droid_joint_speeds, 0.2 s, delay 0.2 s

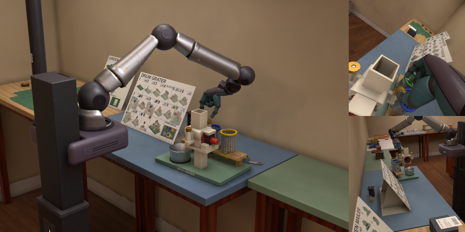R joints 13 57 -28 65 56 104 -136, 541 -121 1128, -12 20 -97, -5 98 20, 22, tips 15 21 124, 15 73 125, 6 43 74, -10 40 66, -22 40 59. Torso joints 852. Base. Camera -870 -1382 1759, 66 68 -32, 72 -69 0

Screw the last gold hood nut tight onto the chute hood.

[-0.15, -0.05, 0.00, -0.01, -0.36, -0.14, -0.47, 0.77, 0.000, 0.000, 0.000, 0.000, 0.000, 0.000, 0.000, 0.000, 0.000, 0.000, 0.000, 0.000, 0.000, 0.000, 0.000, 0.000, 0.000, 0.000, 0.00]
